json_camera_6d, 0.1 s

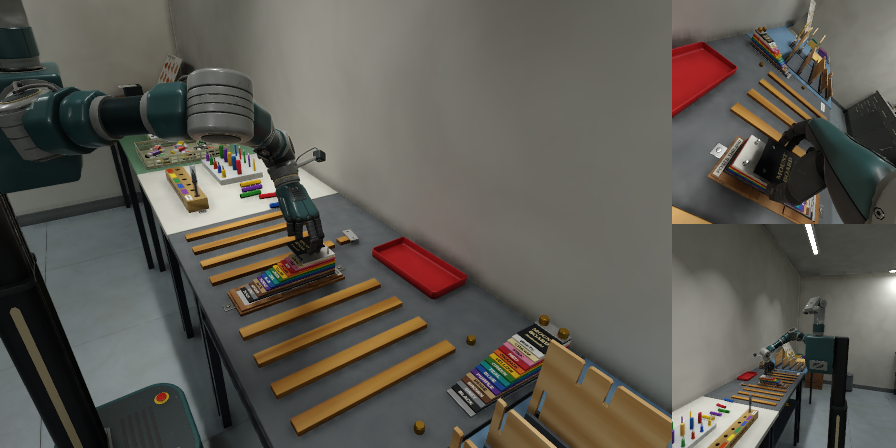R -68 42 958, 0 89 46, 52 40 -76, 56, tips 15 10 125, 24 81 125, 7 81 125, -10 41 63, -21 39 58. Base. Camera 598, 0 -88 -47
{"arm": {"position": [-0.068, 0.042, 0.958], "rotation": [0.856, -0.239, 0.459, 0.518, 0.397, -0.758], "gripper": 0.056, "thumb": [0.015, 0.010, 0.125], "index": [0.024, 0.081, 0.125], "middle": [0.007, 0.081, 0.125], "ring": [-0.010, 0.041, 0.063], "little": [-0.021, 0.039, 0.058]}, "base": [0.000, 0.000, 0.000]}

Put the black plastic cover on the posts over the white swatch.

{"arm": {"position": [-0.066, 0.043, 0.958], "rotation": [0.856, -0.242, 0.458, 0.518, 0.395, -0.759], "gripper": 0.054, "thumb": [0.015, 0.012, 0.125], "index": [0.024, 0.080, 0.125], "middle": [0.007, 0.080, 0.125], "ring": [-0.010, 0.041, 0.063], "little": [-0.021, 0.039, 0.058]}, "base": [0.000, 0.000, 0.000]}
